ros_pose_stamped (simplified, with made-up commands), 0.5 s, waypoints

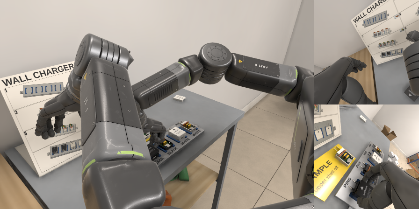R 494 15 41, -6 1 -100, -26 -96 1, 35, tips 15 18 124, 24 68 126, 6 68 126, -10 42 56, -22 42 51. L 567 240 208, 0 0 -100, -100 0 0, 96, tips 15 12 123, 21 -106 124, 4 -106 125, -13 -107 122, -28 -104 102. Base. Camera 232 551 525, 35 -80 -48, -91 -42 3
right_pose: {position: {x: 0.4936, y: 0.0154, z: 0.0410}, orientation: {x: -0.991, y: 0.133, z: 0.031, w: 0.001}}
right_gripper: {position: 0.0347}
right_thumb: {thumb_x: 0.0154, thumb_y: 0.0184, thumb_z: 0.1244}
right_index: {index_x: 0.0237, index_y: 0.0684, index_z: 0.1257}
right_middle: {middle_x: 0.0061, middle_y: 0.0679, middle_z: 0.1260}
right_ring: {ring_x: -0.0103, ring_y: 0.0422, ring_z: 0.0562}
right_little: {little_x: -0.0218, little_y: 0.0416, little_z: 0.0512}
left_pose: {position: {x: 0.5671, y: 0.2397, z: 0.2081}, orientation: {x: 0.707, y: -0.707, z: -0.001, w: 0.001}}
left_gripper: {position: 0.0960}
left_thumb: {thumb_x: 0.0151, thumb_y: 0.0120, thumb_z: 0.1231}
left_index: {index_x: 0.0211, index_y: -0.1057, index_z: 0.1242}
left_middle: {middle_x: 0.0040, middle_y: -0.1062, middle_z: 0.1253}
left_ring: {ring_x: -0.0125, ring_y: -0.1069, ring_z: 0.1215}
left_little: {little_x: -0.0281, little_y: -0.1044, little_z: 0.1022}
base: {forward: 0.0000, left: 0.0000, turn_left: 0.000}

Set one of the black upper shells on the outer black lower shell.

right_pose: {position: {x: 0.4935, y: 0.0147, z: 0.0399}, orientation: {x: -0.991, y: 0.135, z: 0.003, w: -0.004}}
right_gripper: {position: 0.0197}
right_thumb: {thumb_x: 0.0161, thumb_y: 0.0374, thumb_z: 0.1205}
right_index: {index_x: 0.0227, index_y: 0.0594, index_z: 0.1236}
right_middle: {middle_x: 0.0059, middle_y: 0.0564, middle_z: 0.1215}
right_ring: {ring_x: -0.0104, ring_y: 0.0432, ring_z: 0.0552}
right_little: {little_x: -0.0211, little_y: 0.0407, little_z: 0.0518}
left_pose: {position: {x: 0.5674, y: 0.2396, z: 0.2082}, orientation: {x: 0.707, y: -0.707, z: -0.001, w: 0.001}}
